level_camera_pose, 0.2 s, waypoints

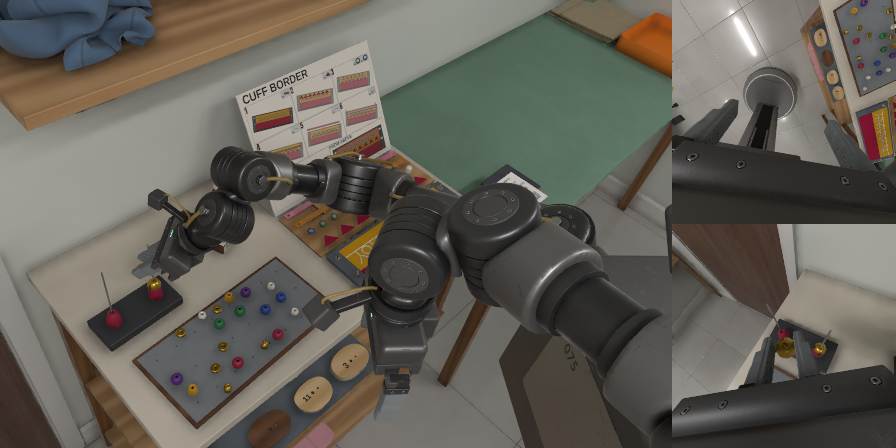R -240 862 672, -70 71 5, 8 0 100, 25. L 121 614 360, 0 100 0, -9 0 100, 110. Base. Camera 1060, 9 73 68, 99 -12 0
R440715418430571505508500600025 L530654340500600500491500600110 B500500500

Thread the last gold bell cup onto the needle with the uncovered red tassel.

R432713415430571506509500600019
